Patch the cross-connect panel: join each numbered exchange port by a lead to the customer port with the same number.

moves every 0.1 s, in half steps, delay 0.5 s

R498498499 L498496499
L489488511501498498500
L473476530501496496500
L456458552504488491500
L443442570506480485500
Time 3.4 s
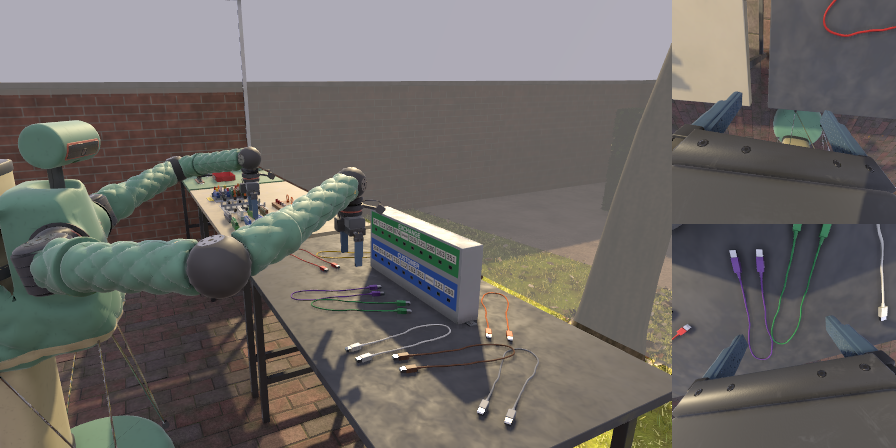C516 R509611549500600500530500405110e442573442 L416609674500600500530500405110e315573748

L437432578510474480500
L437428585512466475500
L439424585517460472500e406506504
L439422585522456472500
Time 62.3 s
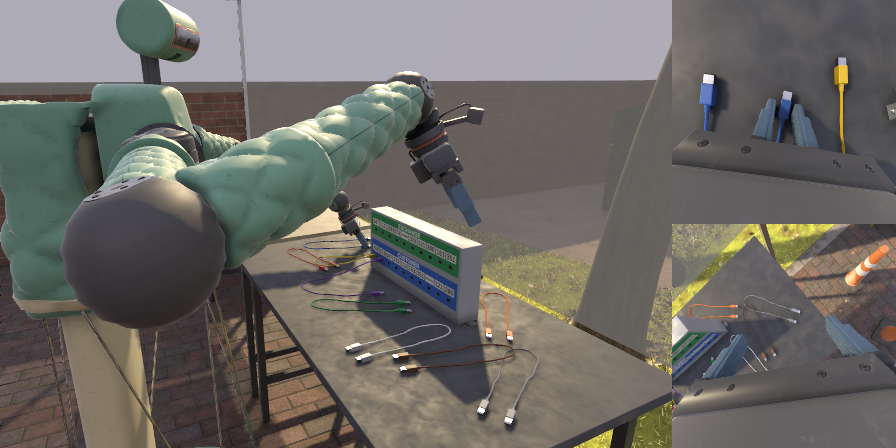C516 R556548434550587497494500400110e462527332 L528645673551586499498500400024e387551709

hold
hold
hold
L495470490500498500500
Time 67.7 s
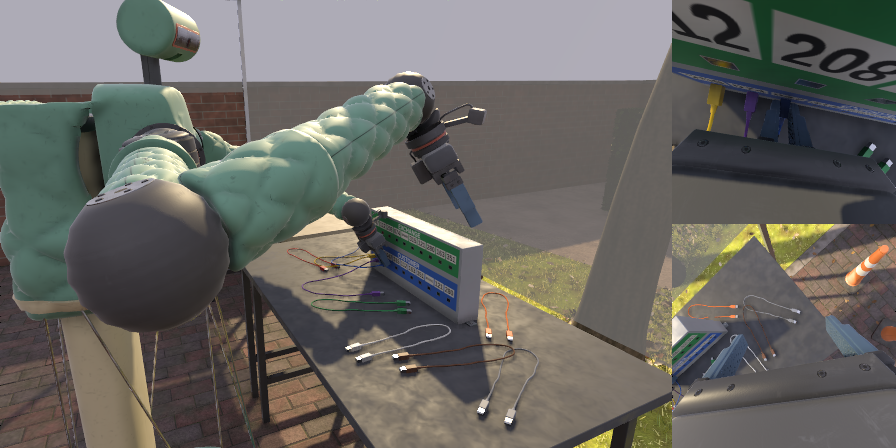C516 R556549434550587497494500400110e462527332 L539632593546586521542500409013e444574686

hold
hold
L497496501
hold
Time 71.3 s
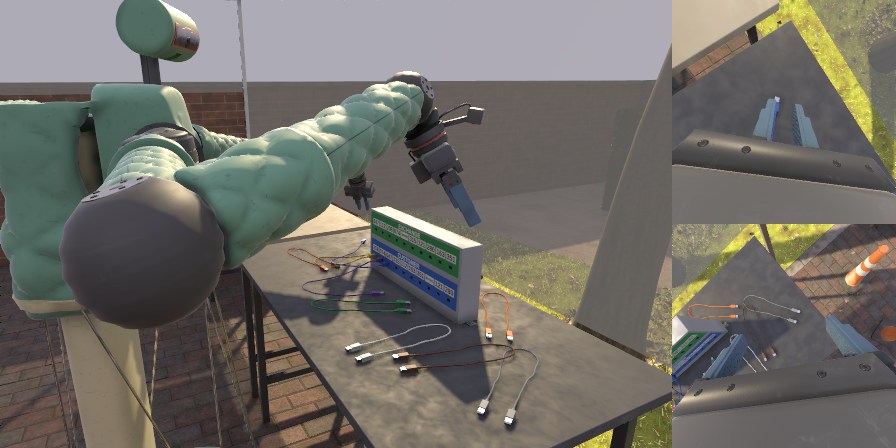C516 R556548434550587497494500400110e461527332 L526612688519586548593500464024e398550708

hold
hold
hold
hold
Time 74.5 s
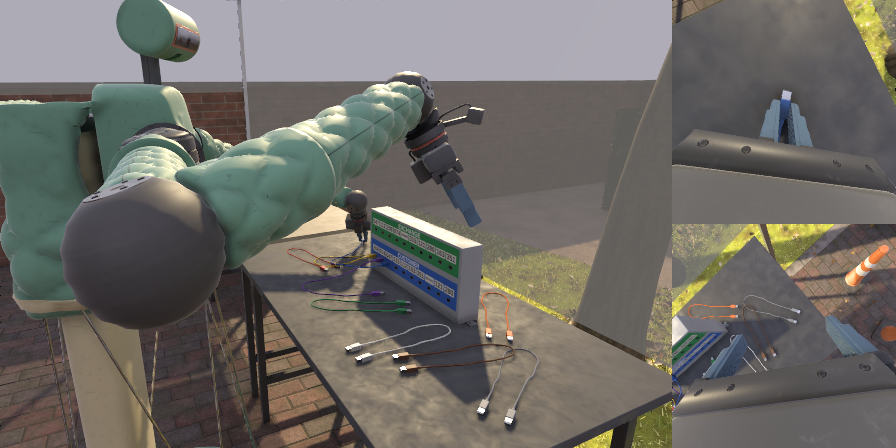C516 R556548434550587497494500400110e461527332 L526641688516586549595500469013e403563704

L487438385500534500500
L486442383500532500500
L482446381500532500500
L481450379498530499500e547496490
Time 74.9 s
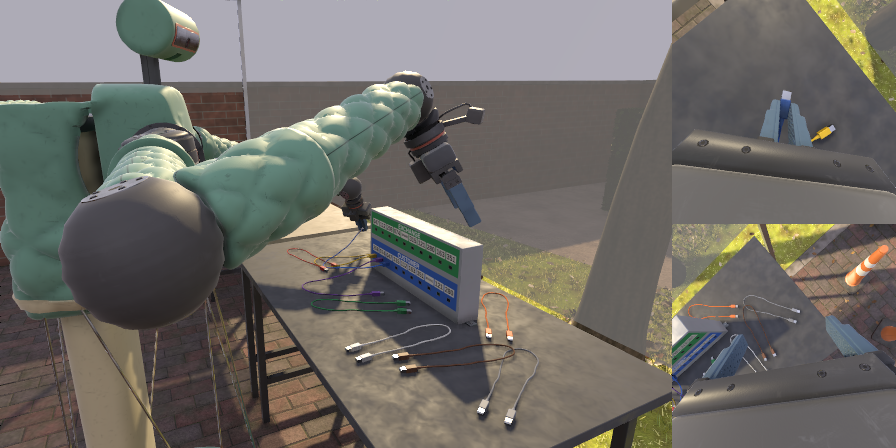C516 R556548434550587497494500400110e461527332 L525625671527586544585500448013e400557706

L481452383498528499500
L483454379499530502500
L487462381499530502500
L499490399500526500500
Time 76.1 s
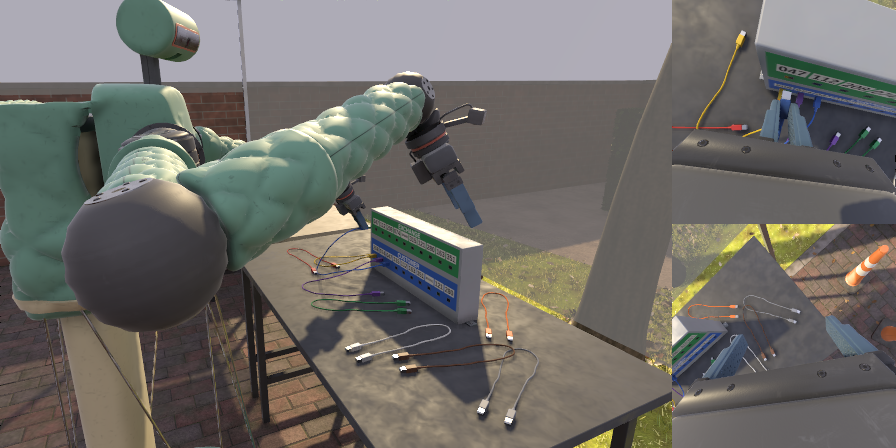C516 R556548434550587497494500400110e462527332 L524607609546586521542500409013e424560700

L506498507499500497500
L515498510500500496500
L517498511
L515498510
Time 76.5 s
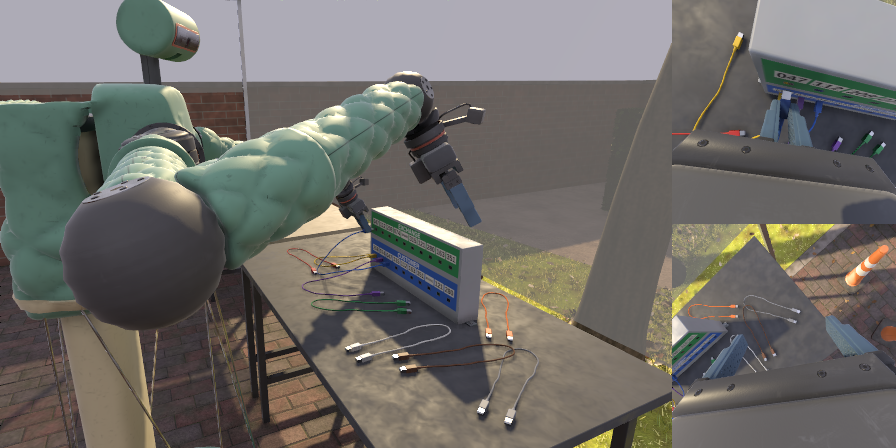C516 R556548434550587497494500400110e461527332 L525608610546586522542500409013e424560699

L513498510
L515498510
L517498511
L521498512
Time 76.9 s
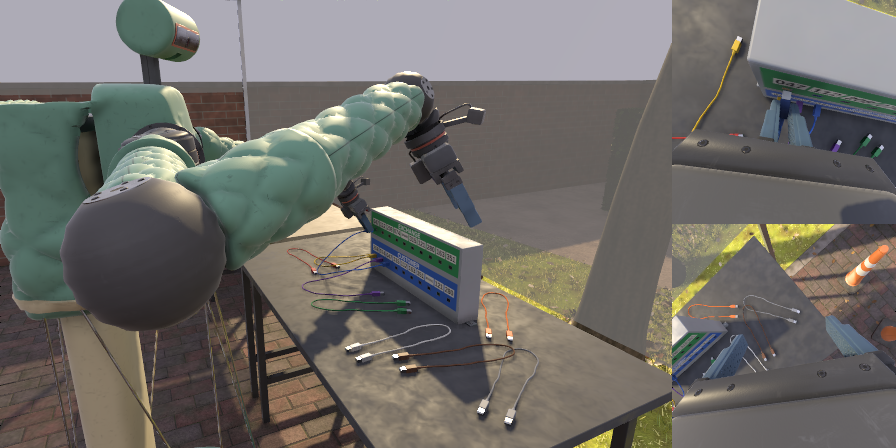C516 R556548434550587497494500400110e462527332 L528609611548585522542500409013e424560699

hold
L513498510
hold
hold
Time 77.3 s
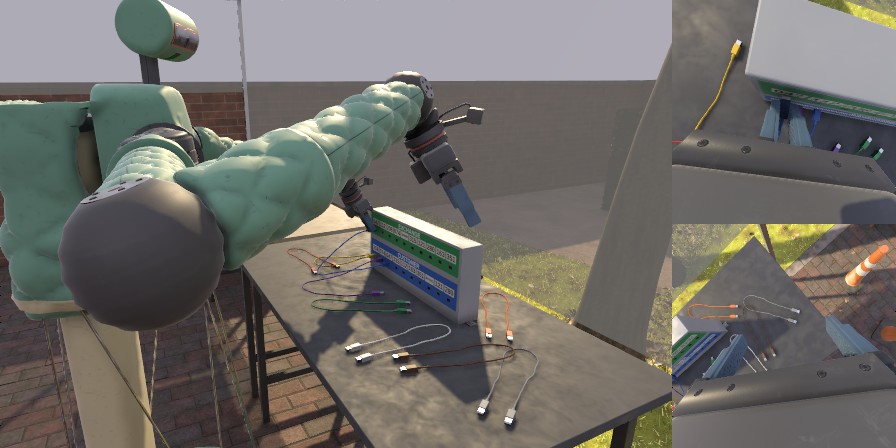C516 R556548434550587497494500400110e462527332 L529608612547586521542500409013e425560699

L505498504
L497498501
L496498500
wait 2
L497498501501500498511
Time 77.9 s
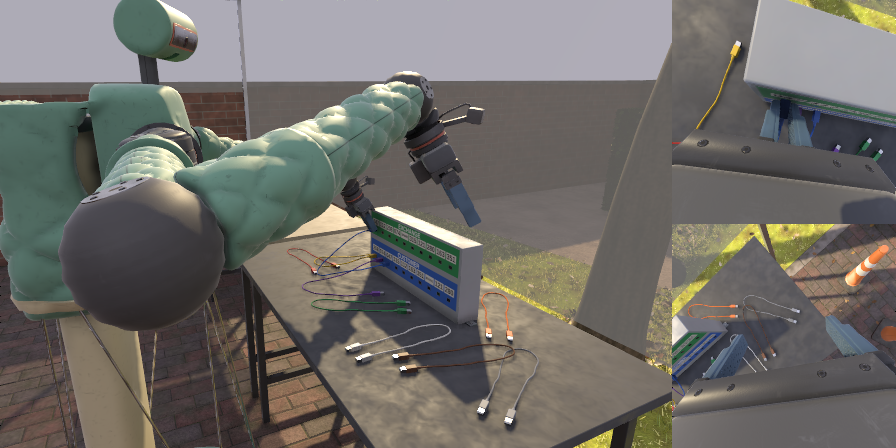C516 R556548434550587497494500400110e462527332 L530608613546586521542500409013e425560699

hold
hold
hold
hold
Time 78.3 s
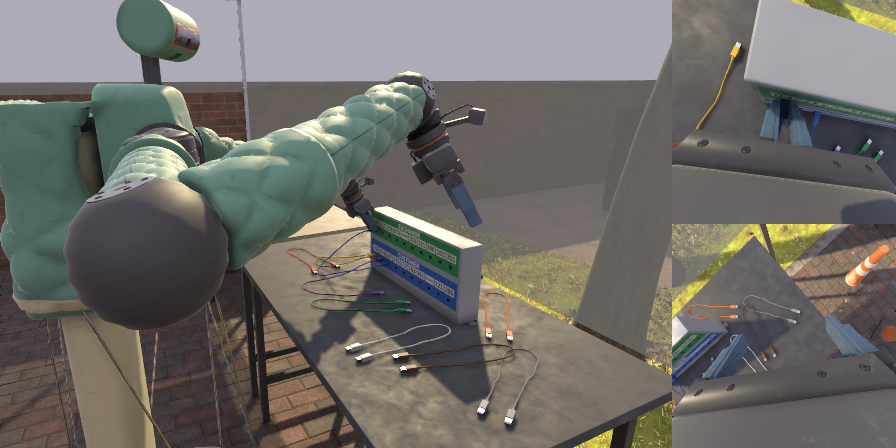C516 R556549434550587497494500400110e462527332 L530609613547585521542500409013e425560699

hold
hold
hold
L496498500
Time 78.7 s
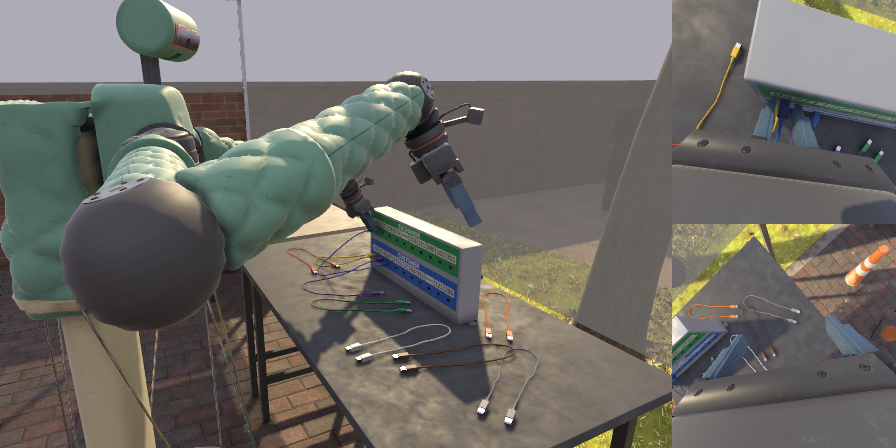C516 R556548434550587497494500400110e462527332 L530609613548585522542500409024e425560699

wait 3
L487472490
L480444475500504500500
L491422447500510500500
L507418421500516500500
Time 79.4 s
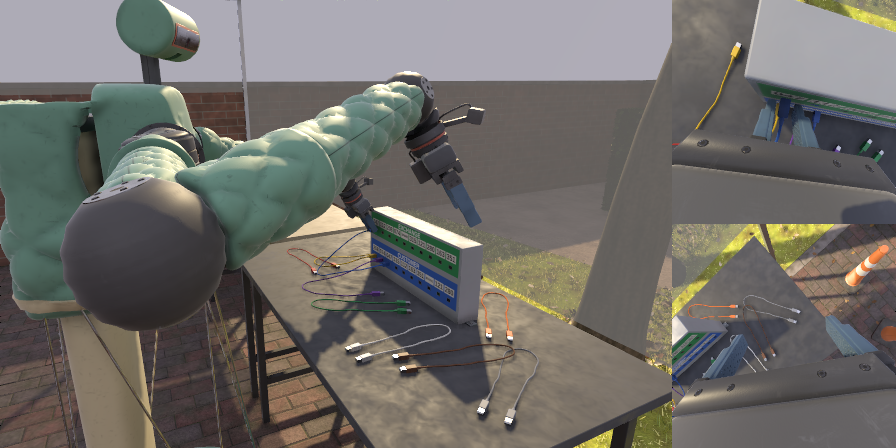C516 R556548434550587497494500400110e462527332 L530609612548585522542500409024e425560699

L523446397499522502500e594488462
L531488388499526502500
L534528387500528500500
L532558392500528500500
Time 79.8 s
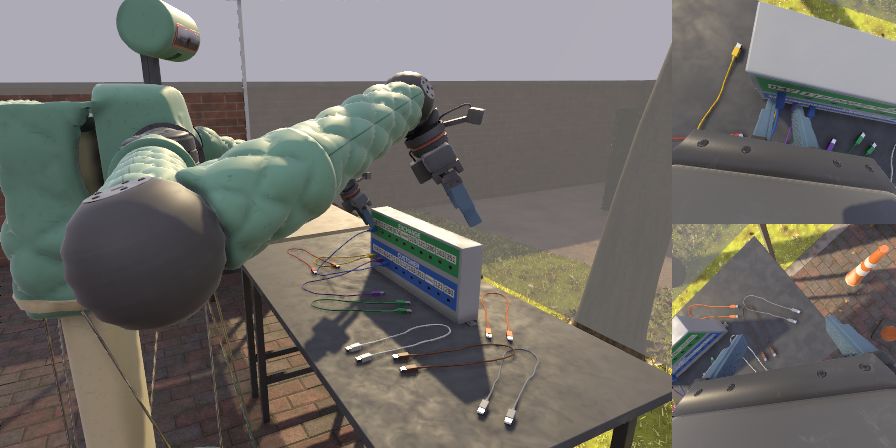C516 R556548434550587497494500400110e462527332 L528601609548585521540500408024e426558699

L528576397500526500500
L524586402498524499500
L525590404498524499500
L525590409500522500500
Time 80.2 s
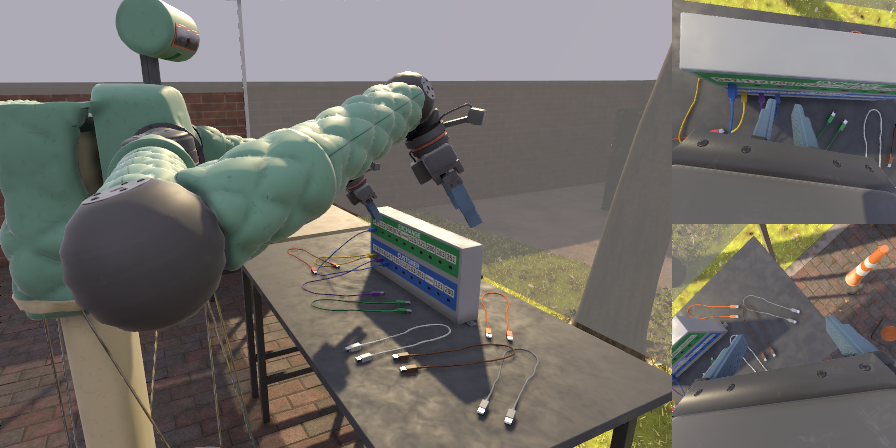C516 R556549434550587497494500400110e462527332 L533594586550585512524500403024e444556692

L522586416500520500500
L517582429498518499500
L513572451498514499500
L506556474500508500500
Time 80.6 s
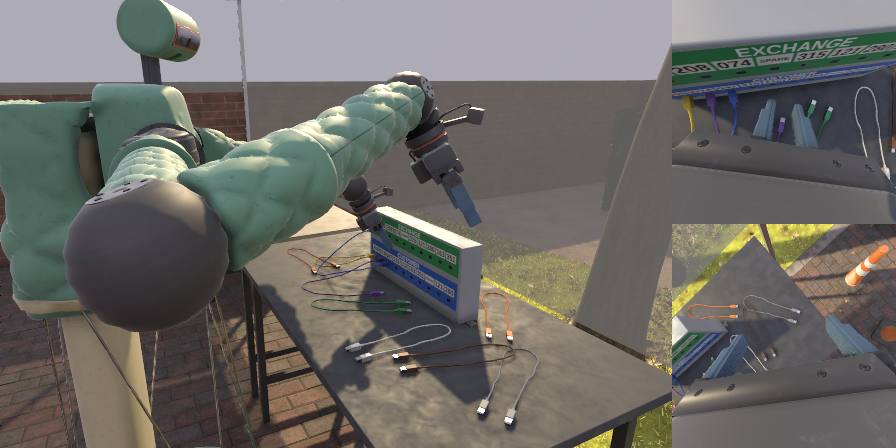C516 R556548434550587497494500400110e462527332 L540611565552586503505500400024e458566680

L499530491
L498508499
hold
hold
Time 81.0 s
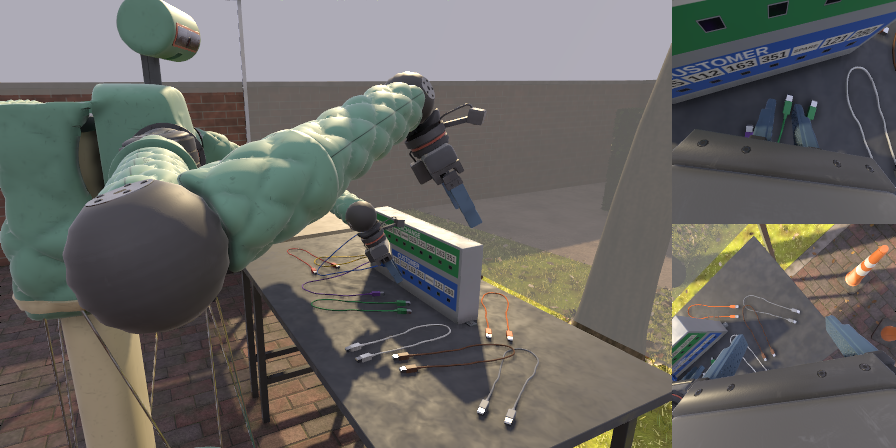C516 R556549434550587497494500400110e462527332 L545629547551586496491500400024e467576667

L497518501498500499500
L497538501498498499500
L497544503
L499534502
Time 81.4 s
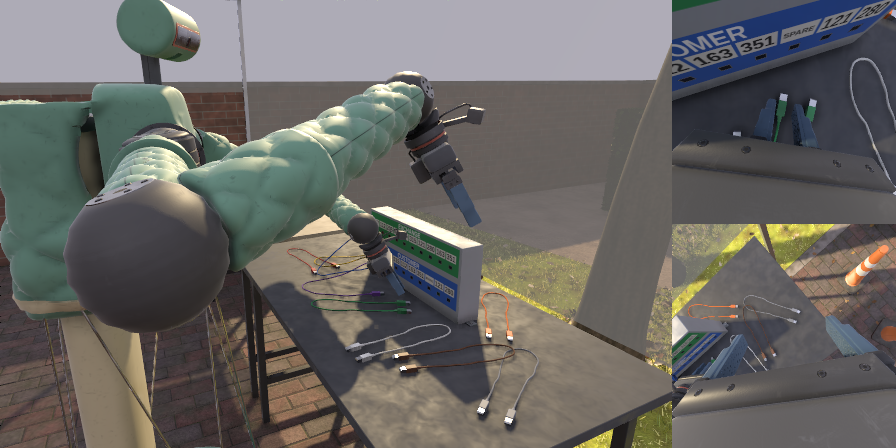C516 R556548434550587497494500400110e462527332 L546635545551586495489500401024e469580664

L497520501
hold
hold
hold
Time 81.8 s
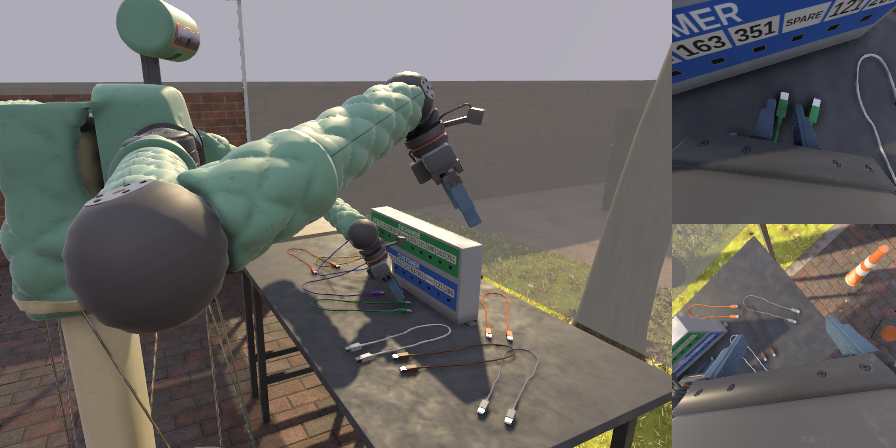C516 R556548434550587497494500400110e462527332 L546642545551586494490500401024e467583664

L499498502500500500476
hold
L497496501
hold
hold
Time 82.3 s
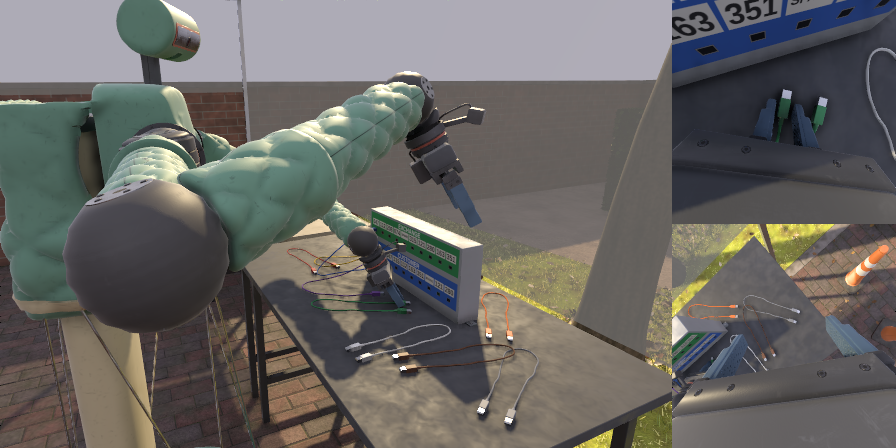C516 R556548434550587497494500400110e462527332 L546645545551586494490500401024e467585663

hold
L497470501501498498500
L498442506501492498500
L492426527500478500500
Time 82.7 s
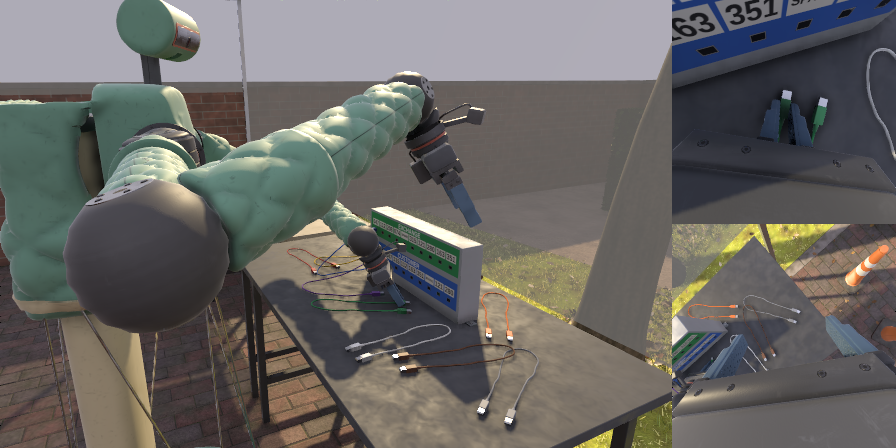C516 R556548434550587497494500400110e462527332 L546645545551586494490500401013e467585663

L481430553499464502500
L470452587499454502500e469496531
L463480610500454500500e448504544
L463498616502458501500e440504549
L473504608502462501500
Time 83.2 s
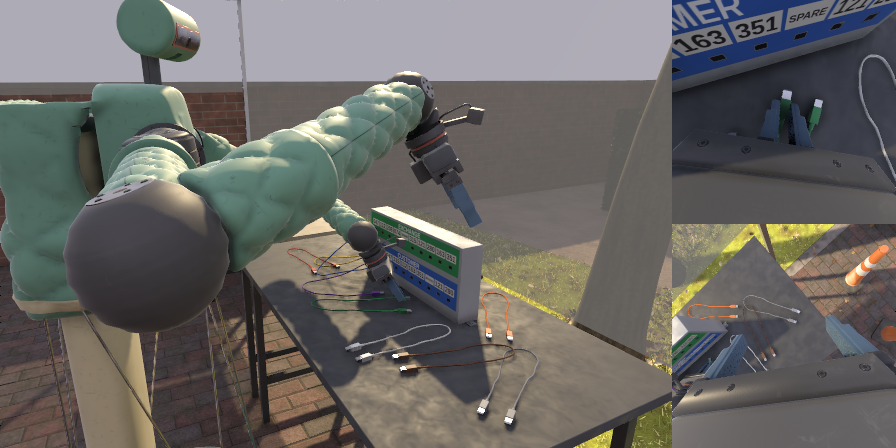C516 R556548434550587497494500400110e462527332 L546639545552585496492500400013e468582664

L489512582502472501500
L506516550500486500500
L510510523500494500500
hold
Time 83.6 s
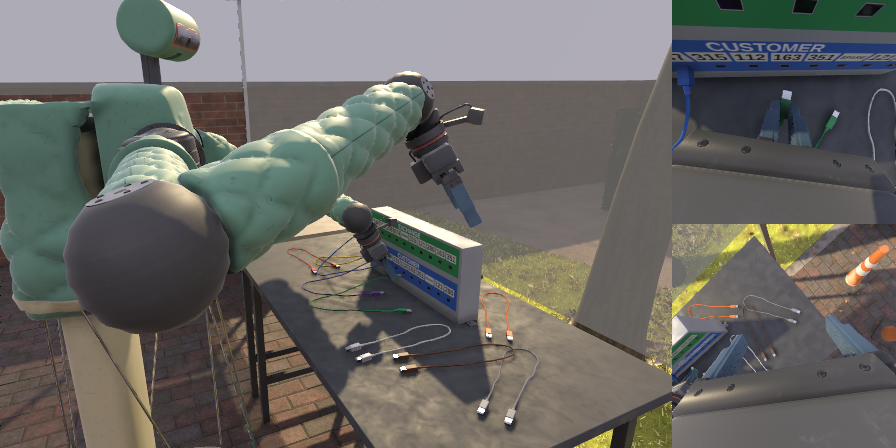C516 R556548434550587497494500400110e462527332 L539629565550586512525499403013e457580674

hold
hold
L504498506
L513498510499500502500
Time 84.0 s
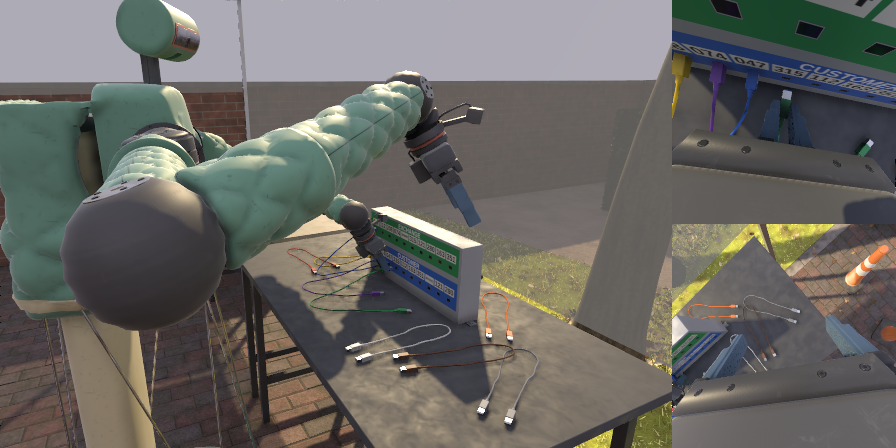C516 R556548434550587497494500400110e462527332 L538632579547586521541500409013e452580678

L517496511
L516496508
L515496510
L517498511
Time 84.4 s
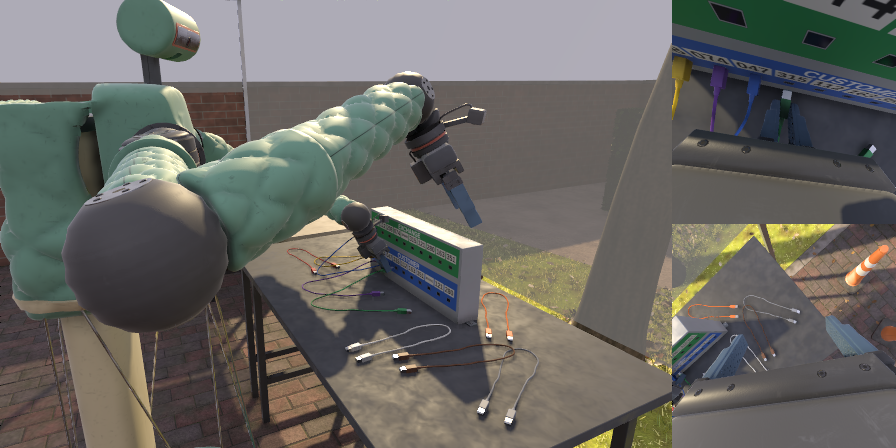C516 R556548434550587497494500400110e462527332 L539632580546586521542500409013e451580679

L517498511
L520498514
L520498514
hold
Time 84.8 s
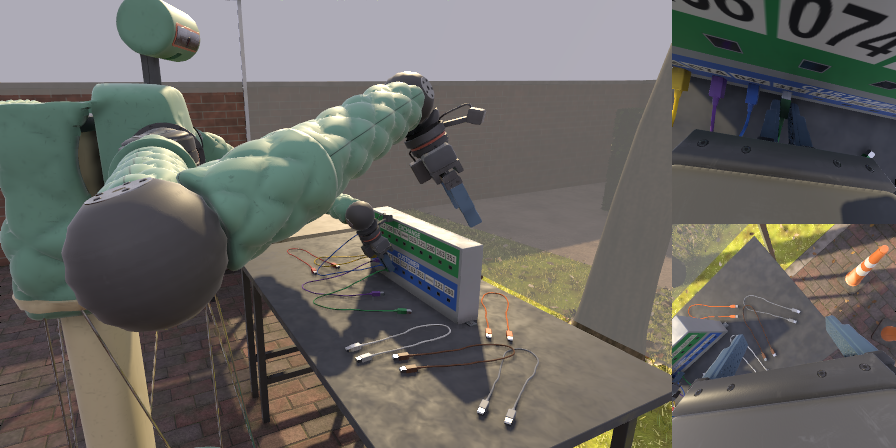C516 R556548434550587497494500400110e462527332 L542632582545587521542500409013e452579678

hold
hold
L504498506
L497498503
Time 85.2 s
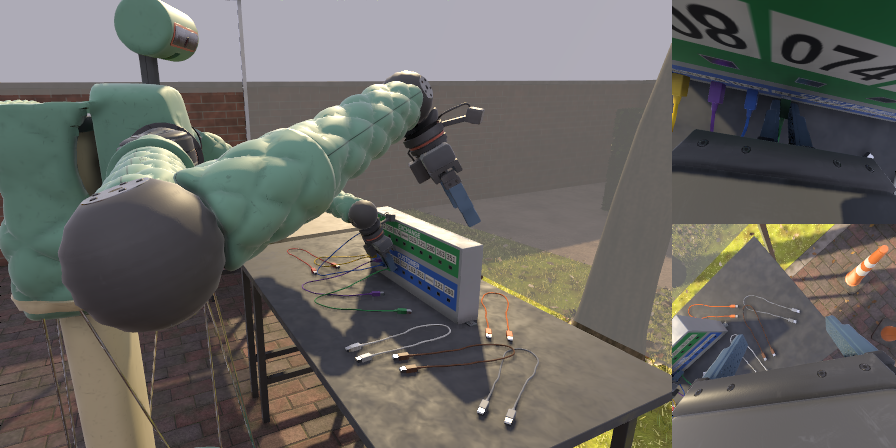C516 R555548434550587497494500400110e462527332 L543632582544588520542500409013e452579678

L495498502
hold
hold
L497498503500500500511
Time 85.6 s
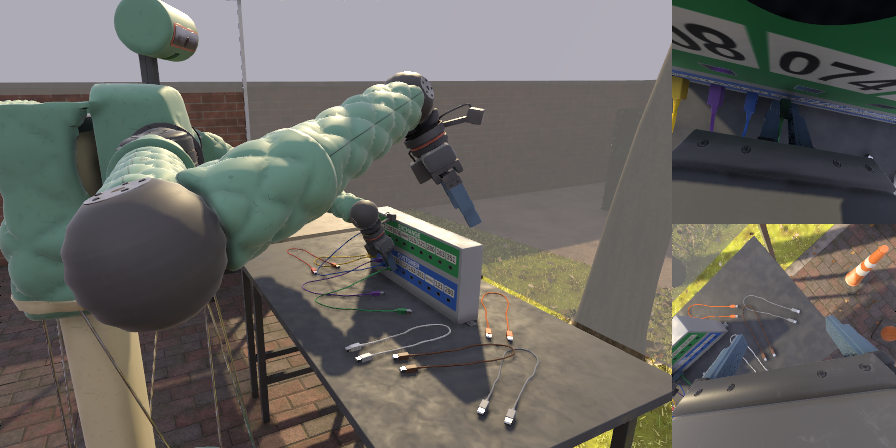C516 R556548434550587497494500400110e462527332 L544632583544588520542500409013e452579678

hold
hold
hold
hold
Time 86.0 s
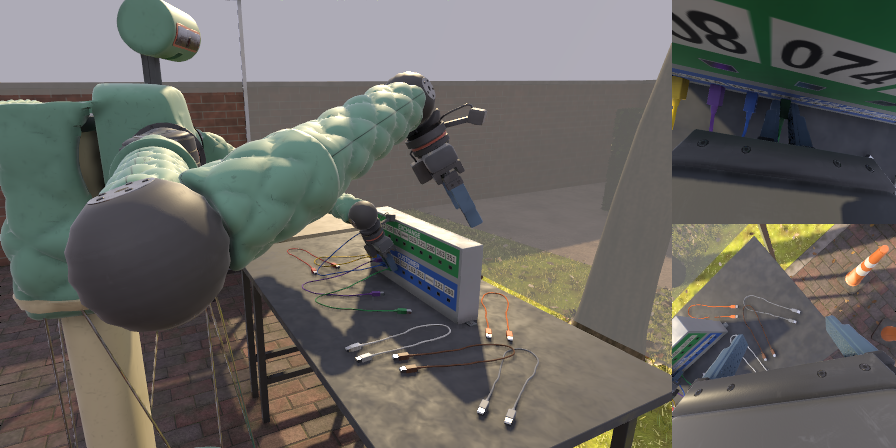C516 R556549434550587497494500400110e462527332 L544632583545587521542500409013e452579679

hold
L487470495
L478438491
L478408491
L483390493500502500500
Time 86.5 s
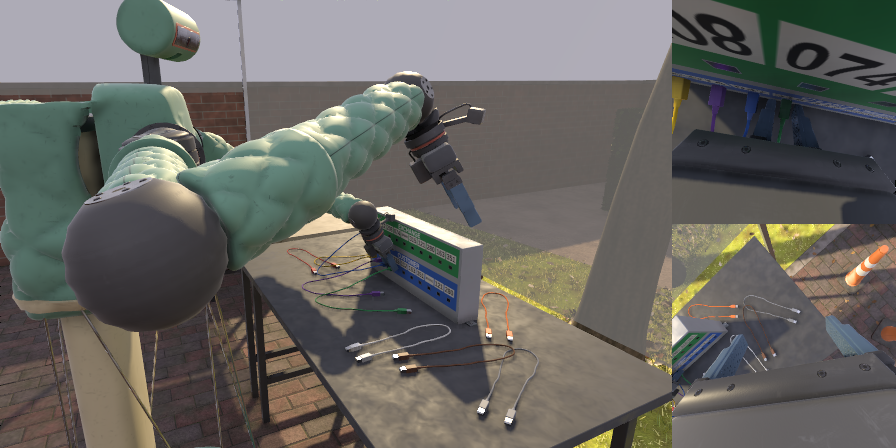C516 R556548434550587497494500400110e462527332 L544632583545587521542500409024e452579679

L493374497500504500500
L497370503500504500500
L500372517500506500500
L501380537501506498500e495444519
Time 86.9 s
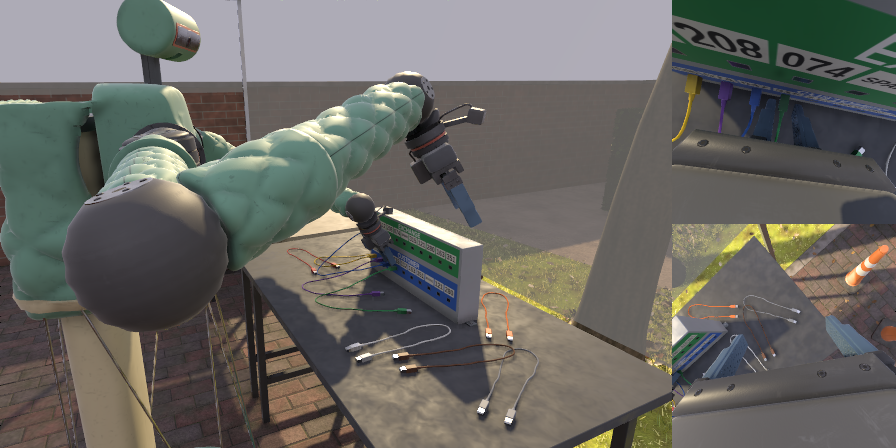C516 R556548434550587497494500400110e462527332 L540622581545587521542500409024e453575680

L501404569501506498500e465452536
L504428600500506500500e435460552
L504460620500506500500
L504482626
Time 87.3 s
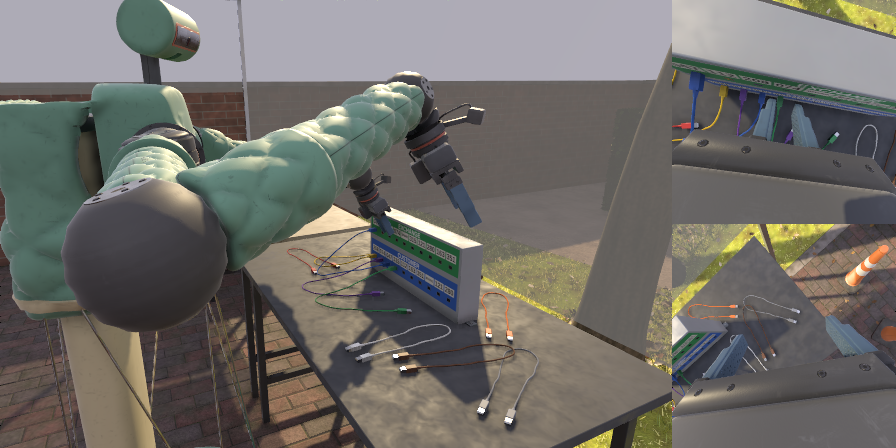C516 R556548434550587497494500400110e462527332 L540598581546587519539500408024e456565682

L505500629501504498500
L506510627499504497500
L505522629500504500500
L503532624500506500500
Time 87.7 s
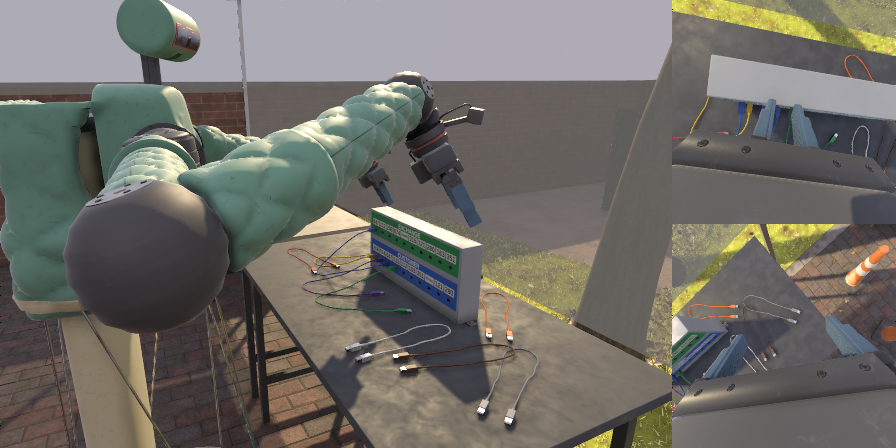C516 R556548434550587497494500400110e462527332 L541580598547586517535500406024e447553690

L503546619501506498500
L503562607501504498500
L502586587501504498500
L501604563500506500500
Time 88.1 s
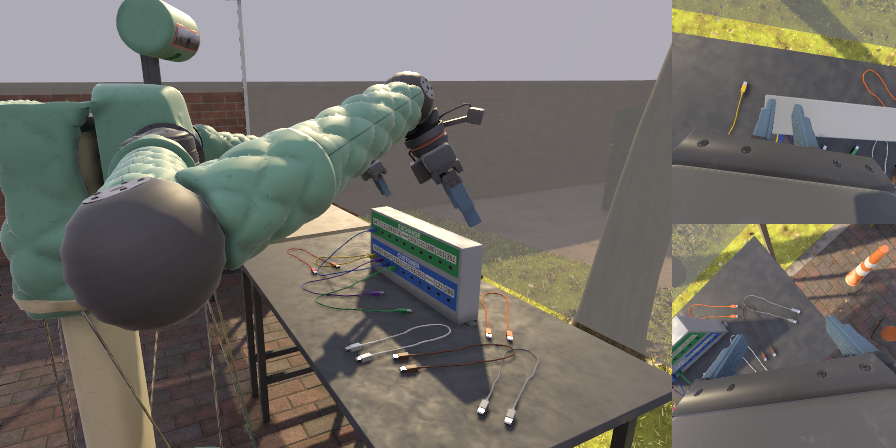C516 R556548434550587497494500400110e461527332 L542581625548586516532500405024e426550701

L499618534500506500500
L499622513501504498500
L497618501e508538490
L496606499501502498500
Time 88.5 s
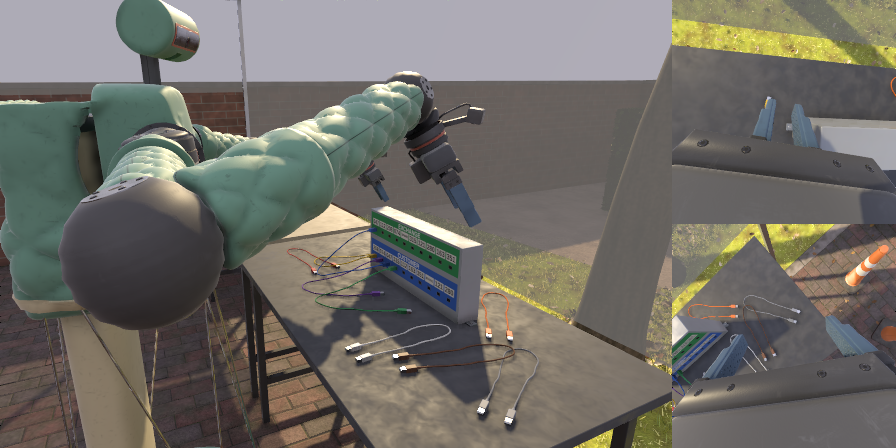C516 R556548434550587497494500400110e461527332 L544592649549586514528500404024e409550706

L496582499
L496560499500502500500
L498530499
hold
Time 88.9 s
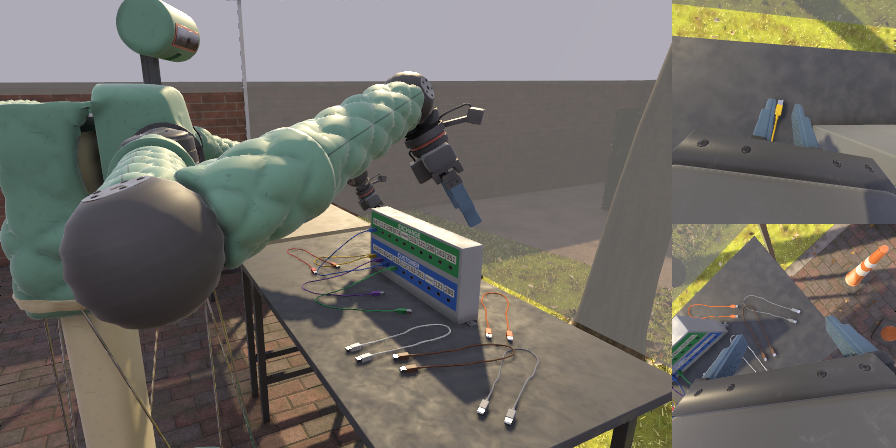C516 R556548434550587497494500400110e461527332 L544618655550586512524500403024e404557706

hold
L497496501
L497500501
L497518501
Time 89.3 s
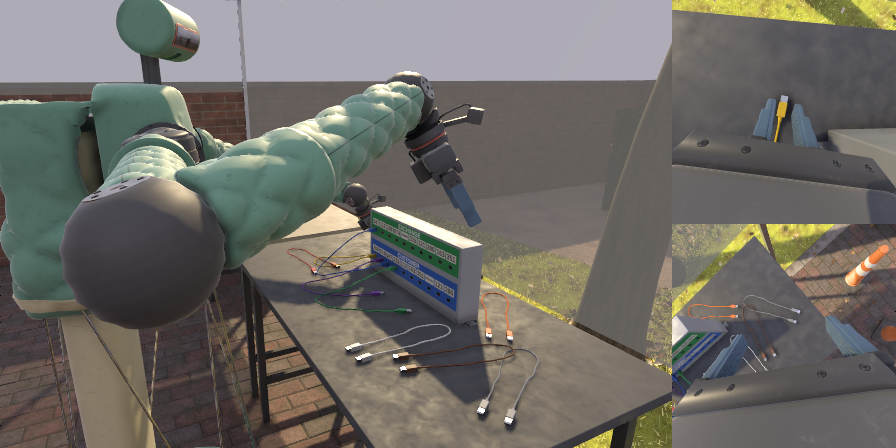C516 R556548434550587497494500400110e461527332 L544635655550586512523500403024e405563704

L498536499500502500500
L498542499
L497536501
L497520501499500497500
hold
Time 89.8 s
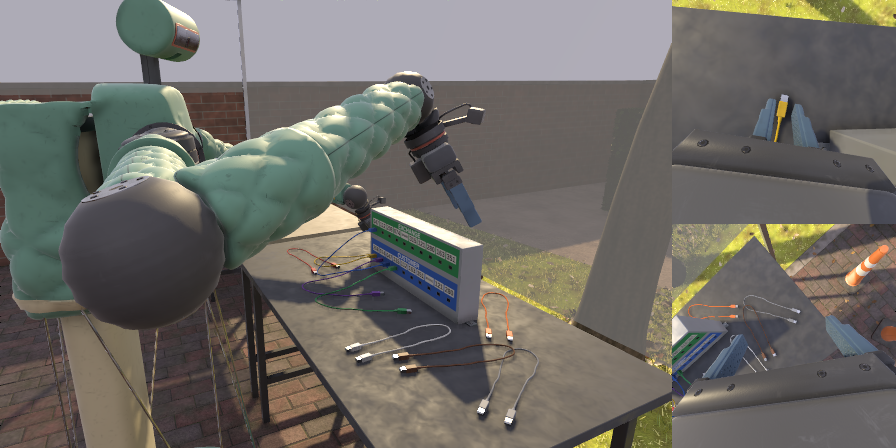C516 R556548434550587497494500400110e461527332 L544637655550586512523500403024e405564704

L498496499
hold
hold
hold
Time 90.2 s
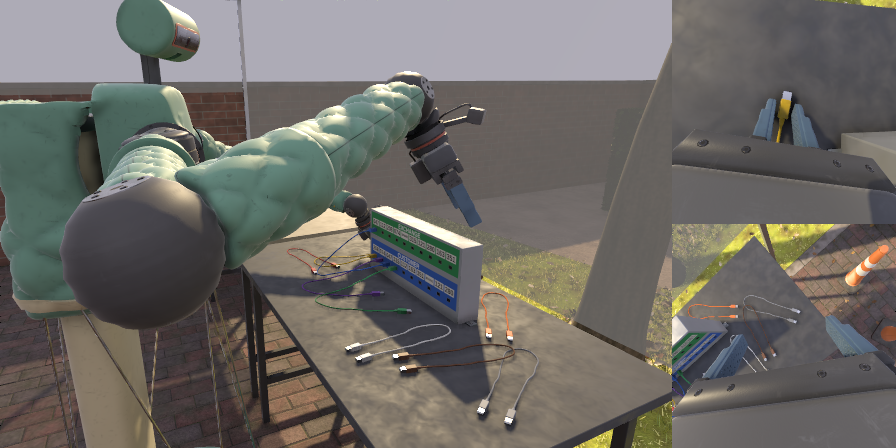C516 R556548434550587497494500400110e461527332 L544644655550586511522500402024e405567703

hold
L500498500
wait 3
L497498501500500500476
hold
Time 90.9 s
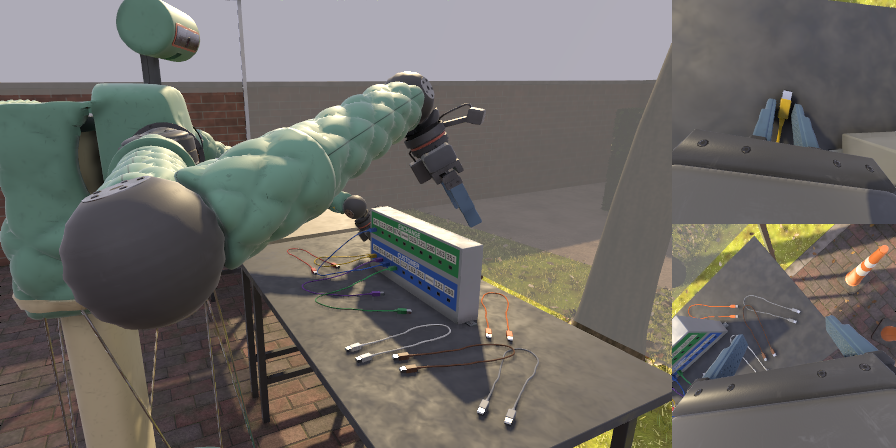C516 R556548434550587497494500400110e461527332 L544644655551585511522500402024e405567703

hold
hold
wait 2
L494468498
L490438494500498500500
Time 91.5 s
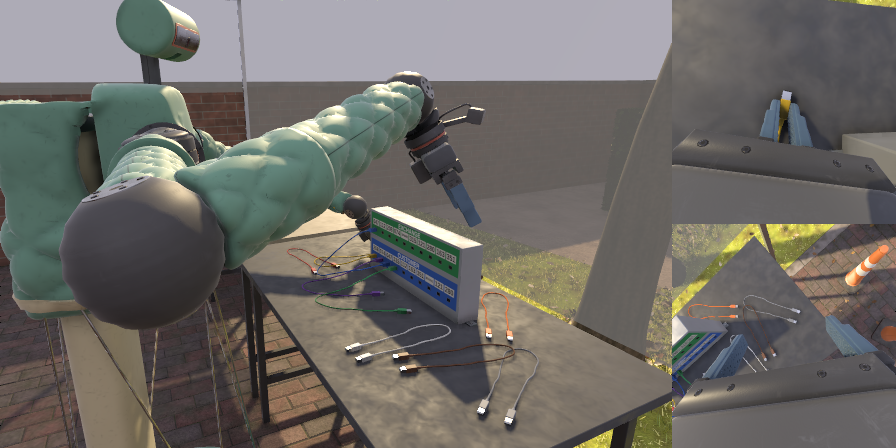C516 R556548434550587497494500400110e461527332 L544645655551585511522500402013e405567703

L481408488500496500500
L469392479500496500500
L462386472500494500500
L454390465499494502500
L440406455499494502500
L428420444500492500500e486474508
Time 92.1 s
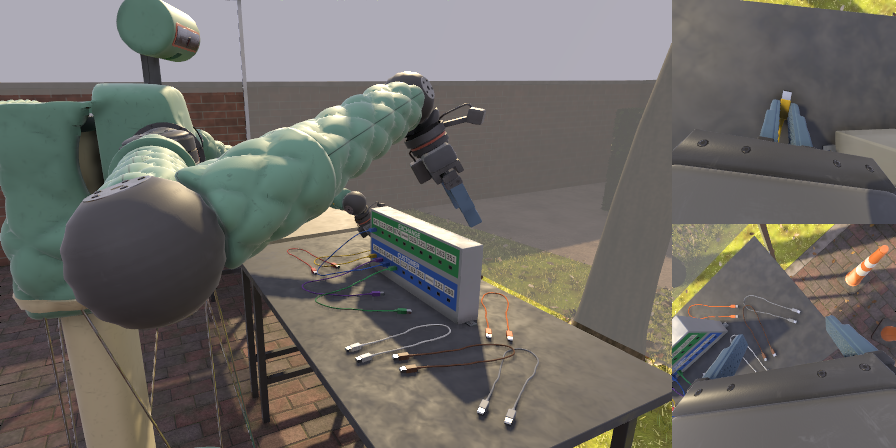C516 R556548434550587497494500400110e461527332 L543639654551585512523500403013e404565703

L420444430500492500500e494482504
L424464414499494502500
L448474398499494502500
L478478386500492500500
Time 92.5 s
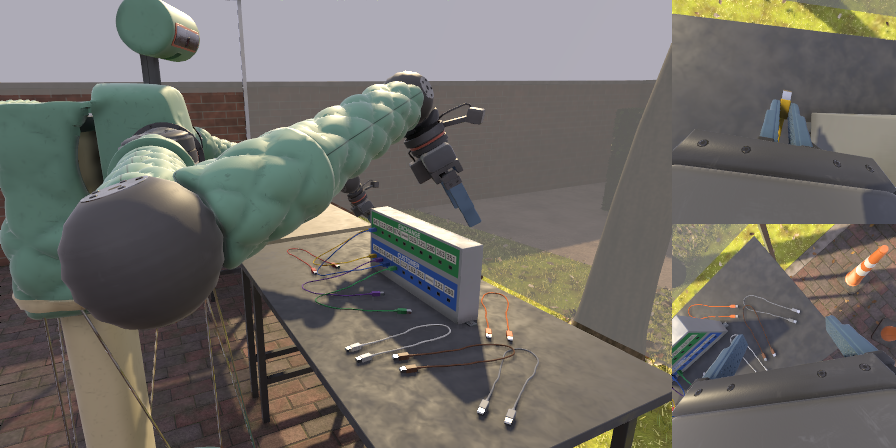C516 R556548434550587497494500400110e461527332 L536616648550585514526500404013e400558706

L506482382500492500500
L522484380500494500500
L531486383500494500500
L535492385500494500500
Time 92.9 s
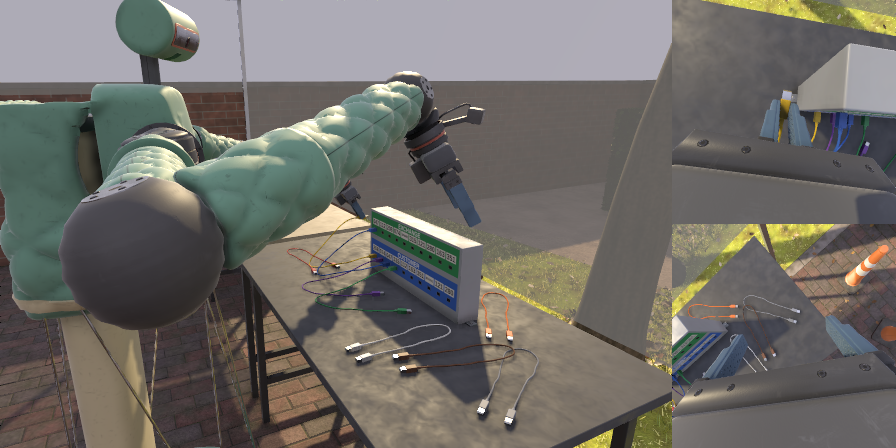C516 R556548434550587497494500400110e461527332 L520603633549585516531500405013e398553707

L541518413500494500500
L546542443500494500500
L542548480
L534538507
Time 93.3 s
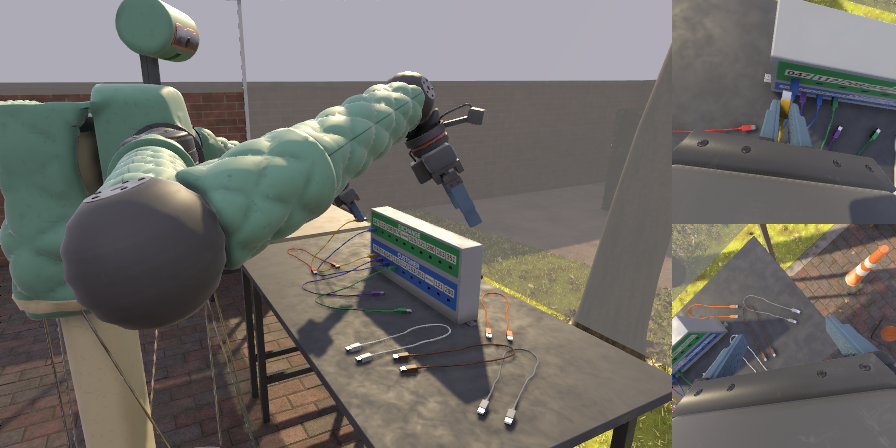C516 R556549434550587497494500400110e462527332 L520599609548585519536500407013e420561701

L518522514
hold
hold
L498496499500498500500
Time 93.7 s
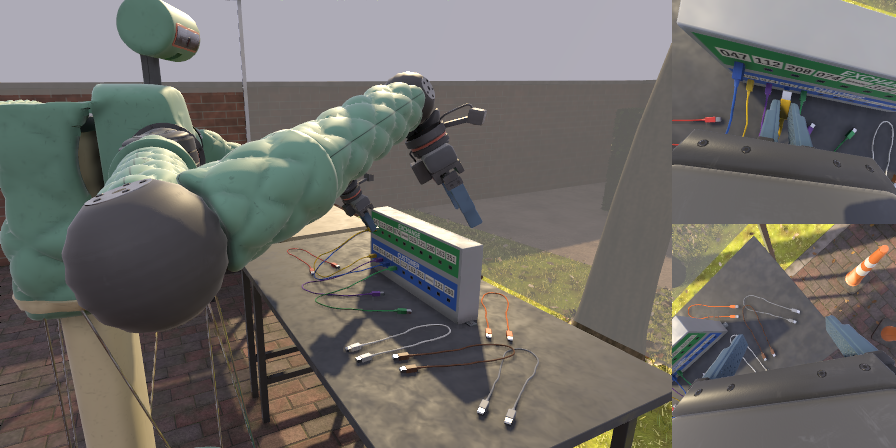C516 R556549434550587497494500400110e462527332 L529603590547586522541500409013e443569688

hold
hold
hold
hold
